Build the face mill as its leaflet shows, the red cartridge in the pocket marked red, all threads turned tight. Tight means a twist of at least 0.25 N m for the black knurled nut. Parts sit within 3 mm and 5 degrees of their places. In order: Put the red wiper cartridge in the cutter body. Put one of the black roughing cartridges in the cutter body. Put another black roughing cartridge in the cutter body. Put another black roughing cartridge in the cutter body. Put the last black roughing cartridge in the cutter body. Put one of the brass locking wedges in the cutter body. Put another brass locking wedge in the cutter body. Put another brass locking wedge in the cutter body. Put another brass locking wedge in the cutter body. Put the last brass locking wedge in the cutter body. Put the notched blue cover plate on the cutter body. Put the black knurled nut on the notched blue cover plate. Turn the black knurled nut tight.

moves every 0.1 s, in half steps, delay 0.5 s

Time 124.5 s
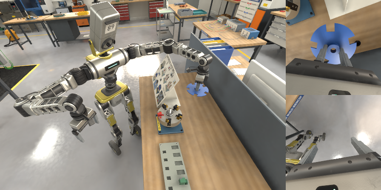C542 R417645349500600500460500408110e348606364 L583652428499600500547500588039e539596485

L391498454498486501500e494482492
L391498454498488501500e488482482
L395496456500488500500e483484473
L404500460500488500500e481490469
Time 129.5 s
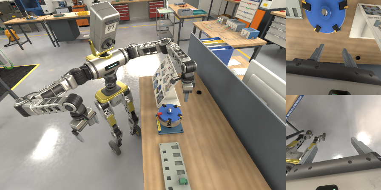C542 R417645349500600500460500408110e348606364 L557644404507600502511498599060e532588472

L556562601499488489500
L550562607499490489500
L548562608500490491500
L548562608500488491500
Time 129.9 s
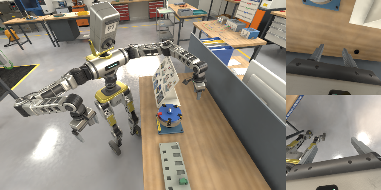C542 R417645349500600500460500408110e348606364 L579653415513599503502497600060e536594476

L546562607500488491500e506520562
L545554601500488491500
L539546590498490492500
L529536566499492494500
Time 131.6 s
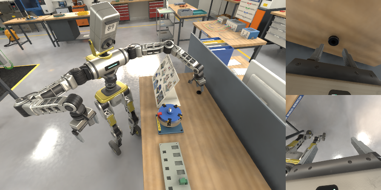C542 R417645349500600500460500408110e348606364 L607685469529596506480500598060e542607511

L500500500500500500500e499482485
hold
hold
hold
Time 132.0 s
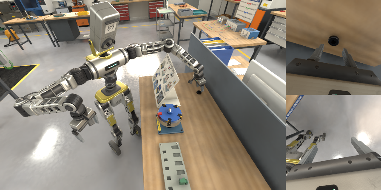C542 R417645349500600500460500408110e348606364 L607685469529596506480500598060e542603509

L500506500
L502512499
L503524496e503524496
L501536497e502532499
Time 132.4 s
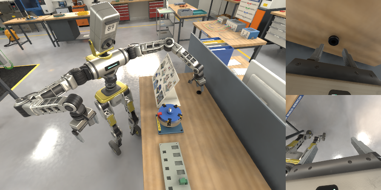C542 R417645349500600500460500408110e348606364 L607685469529596506480500598060e542600506

L501544502e501538502
L503542501e502536499
L500530500e499526498
Re501504497 L499516498e500516500
hold
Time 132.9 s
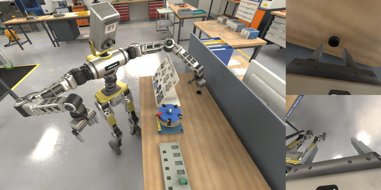C542 R417645349500600500460500408110e348606364 L608688468529596506480500598060e542602505

L501502502
hold
L500500500500500500460
L500500500500500500460
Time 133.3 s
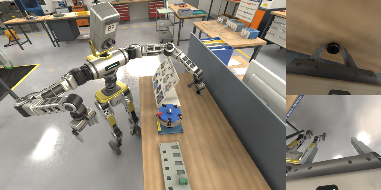C542 R417646349500600500460500408110e349607364 L608696468529596506480500598060e542610505

L500500500500500500460
L500500500500500500490
L500500500500500500490
L500500500500500500490
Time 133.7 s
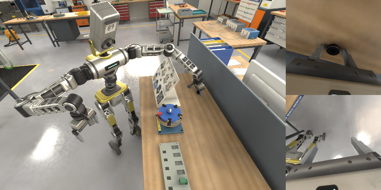C542 R417645349500600500460500408110e349607363 L608697468529596506480500598060e542611505

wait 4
L497486495500498500500
Re499500498 L494470485500496500500e500494509
L485438463500492500500e500486509
L473412442500488500500
L464394415500486500500
L455392399499484503500
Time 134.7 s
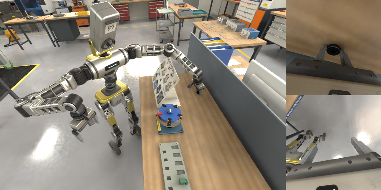C542 R417645349500600500460500408110e349607364 L608697468529596506480500598041e542611505

L452394392499484503500
L452398392500484500500
L452412392500484500500e480460411
Re497494504 L450430393500484500500
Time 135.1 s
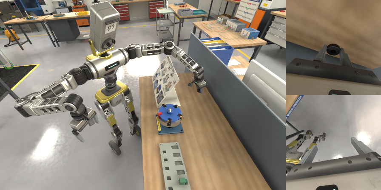C542 R417645349500600500460500408110e349607363 L604682459528596508473500596041e542607506

L445458400500484500500
L437482407500484500500
L423498423500484500500
L409498435500484500500
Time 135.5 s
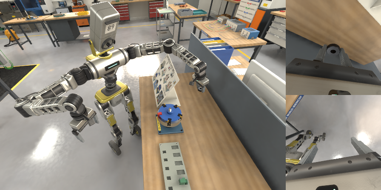C542 R417645349500600500460500408110e349607363 L595663439527596510463500593041e541598493

L399498447500484500500e479484466
L394498450500482500500e476482468
L393498453500482500500e475488466
L391500454500484500500e472492460
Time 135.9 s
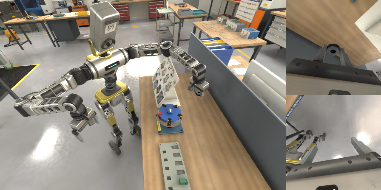C542 R417645349500600500460500408110e348606364 L580653416525596514451500587041e535594474

L394500454500484500500e468494456
L400500456500484500500e465496455
L416500465500486500500
L439502476500488500500
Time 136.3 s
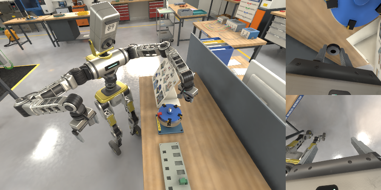C542 R417645349500600500460500408110e348606364 L559653405523596517440500580041e530592466

L466508487500492500500
L486510494
L496508497
hold
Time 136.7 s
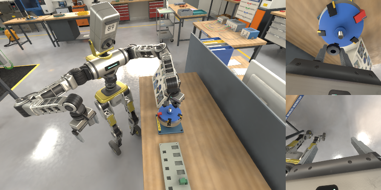C542 R417645349500600500460500408110e349606364 L537653395521596520432500573041e523590457

hold
hold
L502502499
L502508499
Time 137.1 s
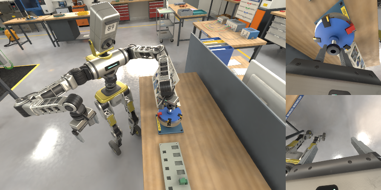C542 R417645349500600500460500408110e349606364 L530654393521596521428500570041e520591453

L500518500
L500524500
L499524498
L499514498
L499506498500500500500
hold
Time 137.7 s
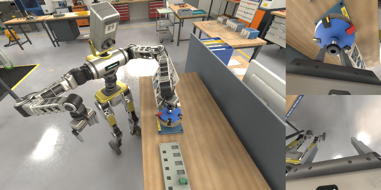C542 R417645349500600500460500408110e348606364 L530655393521596521428500570041e520592453

hold
L499502498500500500515
hold
hold
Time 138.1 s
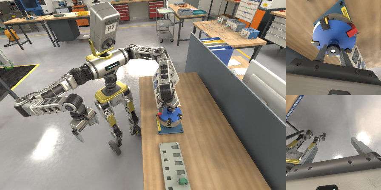C542 R417645349500600500460500408110e349606364 L531660393521595521428500570041e520594452

hold
hold
L500500500496498502500
L500500500493494504500
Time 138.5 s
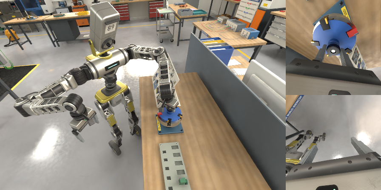C542 R417645349500600500460500408110e348606364 L531660393521595521428500570043e520595452

L500500500488488507500
L500500500485484510500
L500498500482480512500
L500500500481478515500
L500498500481480515500e524496532
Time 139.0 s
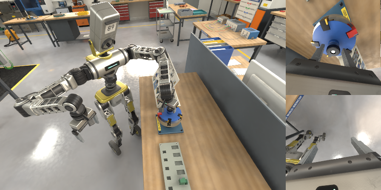C542 R417645349500600500460500408110e348606364 L530660393520596520427500569056e520595453

L500500500484482513500
L500498500488486511500
L500500500493490508460
L500500500497496504460
